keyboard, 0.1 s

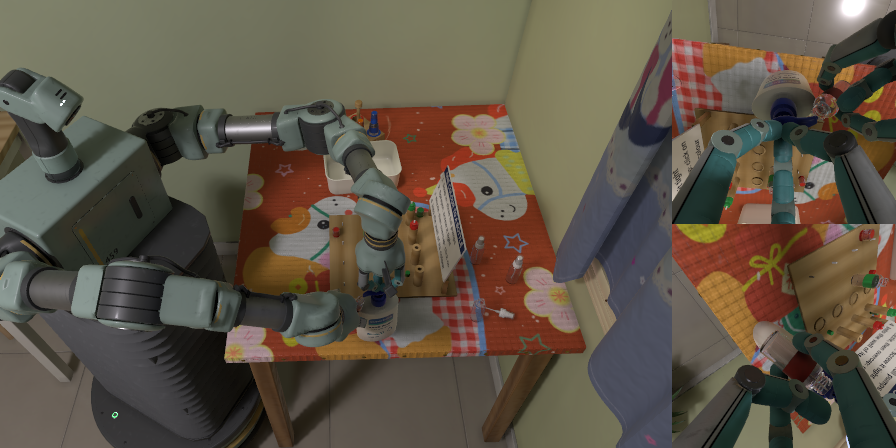R -9 970 560, 20 83 51, 73 -48 49, 29, tips 0 29 103, 20 6 152, -18 4 151. L 58 911 591, 1 100 0, -79 0 -62, 0, tips 0 5 145, 7 -5 146, -7 -5 146. Base. Camera 1102, -2 77 64, 100 3 0

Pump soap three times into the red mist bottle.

R> f1 x15 L> f3 z44 thumb 0 -10 -12 index -10 7 -19 middle 11 6 -19
